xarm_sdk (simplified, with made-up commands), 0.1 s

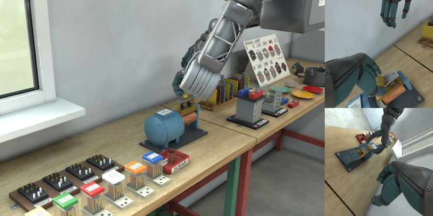R 533 -111 247, 39 10 -92, -17 98 4, 46, tips 15 16 125, 21 77 125, 4 78 125, -12 78 122. L 404 75 193, -1 -2 -100, -100 8 1, 38, tips 15 -20 125, 21 -73 126, 4 -73 125, -13 -74 122. Base. Camera -537 1266 707, 63 -69 -36, -74 -68 2
right.set_servo_cartesian([532.9, -111.2, 247.4, 177.5, 23.5, -171.3])
right.set_gripper_position(411)
right.move_thumb(14.9, 16.1, 124.5)
right.move_index(21.4, 77.4, 125.4)
right.move_middle(4.4, 77.7, 125.5)
right.move_ring(-12.5, 78.3, 121.9)
left.set_servo_cartesian([404.3, 75.2, 193.2, 179.4, -1.2, -94.6])
left.set_gripper_position(333)
left.move_thumb(14.8, -20.5, 124.7)
left.move_index(21.0, -73.3, 125.6)
left.move_middle(3.7, -72.9, 125.3)
left.move_ring(-12.6, -73.7, 122.1)
base.move(0.0, 0.0, 0.0)

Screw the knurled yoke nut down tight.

right.set_servo_cartesian([533.0, -111.4, 247.5, 177.5, 23.5, -171.3])
right.set_gripper_position(413)
right.move_thumb(14.8, 16.2, 124.2)
right.move_index(21.3, 77.3, 125.3)
right.move_middle(4.4, 77.6, 125.5)
right.move_ring(-12.5, 78.8, 121.8)
left.set_servo_cartesian([406.4, 74.6, 192.2, 179.3, -0.1, -65.6])
left.move_thumb(14.8, -19.9, 124.7)
left.move_index(21.0, -73.1, 125.5)
left.move_middle(3.7, -72.7, 125.3)
base.move(0.0, 0.1, 0.0)
